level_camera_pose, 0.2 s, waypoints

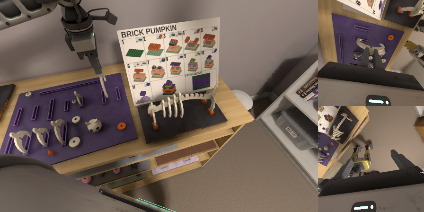R 319 -47 119, 0 100 0, 96 0 -29, 110. L -201 294 376, 0 100 0, 31 0 -95, 13. Base. Head 17 53. Camera 506, 0 80 60, 100 0 0
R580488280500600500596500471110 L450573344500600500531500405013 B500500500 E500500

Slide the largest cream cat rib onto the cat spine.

L463571343500600500531500405000
